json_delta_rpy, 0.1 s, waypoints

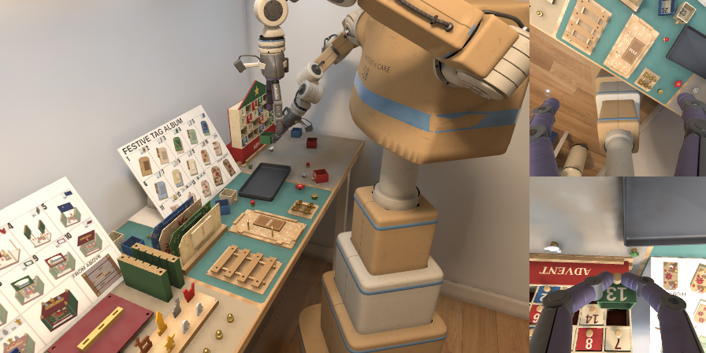R 277 -442 127, 48 -31 -82, 55 83 1, 7, tips 0 -13 146, 0 11 146. L 347 -11 380, 0 0 -100, 0 -100 0, 126, tips 0 75 146, 0 -74 147. Base. Camera 473 807 679, -10 -86 -49, -99 14 -5

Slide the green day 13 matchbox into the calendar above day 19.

{"right": {"position": {"x": 39.4, "y": -18.4, "z": 5.4}, "rotation": {"roll": 0.0, "pitch": 0.1, "yaw": -0.3}, "grip": 0.00, "thumb": {"thumb_x": 0.0, "thumb_y": 5.6, "thumb_z": -2.1}, "index": {"index_x": 0.0, "index_y": -8.9, "index_z": -3.3}}, "left": {"position": {"x": 0.4, "y": 0.2, "z": 0.4}, "rotation": {"roll": -0.1, "pitch": 0.0, "yaw": 0.0}}}
